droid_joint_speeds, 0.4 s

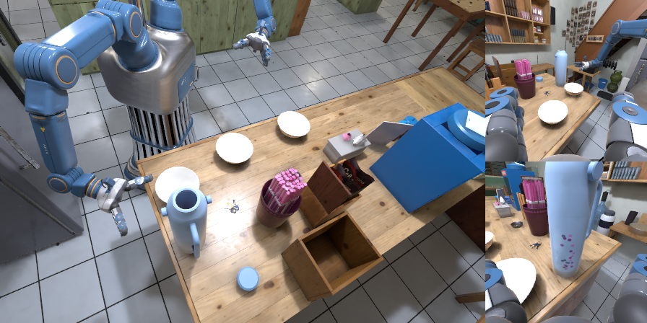R joints 84 56 2 81 -96 -73 115, 304 -643 204, 97 7 -24, 7 -100 0, 115, tips 0 -91 100, 15 90 104, -15 90 104. L joints 28 49 14 104 54 70 -51, 447 65 358, -4 -100 -7, -99 3 11, 115, tips 0 72 116, 15 -71 117, -15 -71 117. Torso joints 303. Camera 604 -888 954, -5 57 -82, 95 29 14

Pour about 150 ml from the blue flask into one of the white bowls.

[-0.02, 0.05, 0.02, -0.04, 0.02, 0.01, -0.01, 0.00, 0.000, 0.010, 0.011, 0.000, -0.010, 0.009, 0.000, -0.010, 0.009, 0.00, 0.00, 0.00, 0.00, 0.00, 0.00, 0.00, 0.00, 0.000, 0.000, 0.000, 0.000, 0.000, 0.000, 0.000, 0.000, 0.000, 0.000]
